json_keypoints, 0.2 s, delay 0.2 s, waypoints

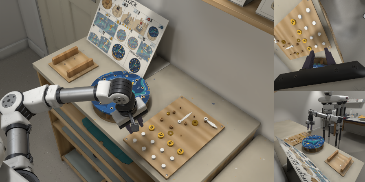R 701 -36 98, 24 -9 -97, -87 42 -25, 34. Base. Camera 100 -437 1020, 58 39 -72, 57 -82 2
{"arm": {"points": [672.2, -25.3, 214.4, 724.6, -46.7, 105.2, 677.5, -24.3, 91.5]}, "base": [0.0, 0.0, 0.000]}

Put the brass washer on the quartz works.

{"arm": {"points": [724.6, -102.3, 178.6, 752.1, -116.3, 59.6, 704.1, -91.7, 57.8]}, "base": [0.5, 0.3, 0.000]}
